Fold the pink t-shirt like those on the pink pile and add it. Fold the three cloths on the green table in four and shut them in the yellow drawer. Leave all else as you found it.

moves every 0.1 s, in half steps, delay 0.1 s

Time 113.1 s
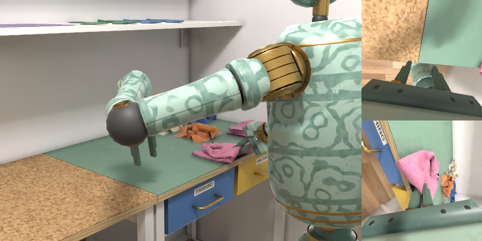C514 R546620623440561553454420540007e623557642 L471605547511598513568483571051e469558468

R484456518489500488500e497448515
R485454516489500486500e497446513
R483454516489500486500e498450509
R483456516489500488500e498454507
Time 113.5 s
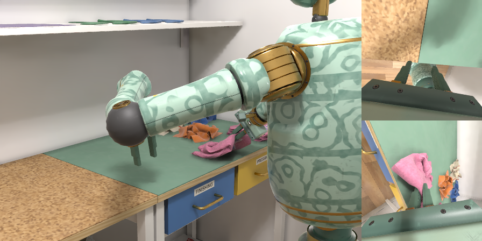C514 R542611626447570547447429546007e622546645 L471605547511598513568483571051e469558468

R485458516489500488500
R485458516489500486500
R485456516489500486500
R485454516489500486500
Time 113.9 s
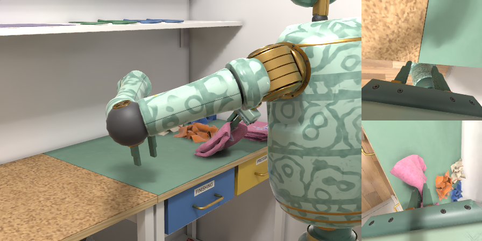C514 R539602630454579540440439552007e622537646 L471605547511598513568483571051e469558468

R485454516489500488500
R487456515489500488500
R490454517489500486500
R492454518489502486500
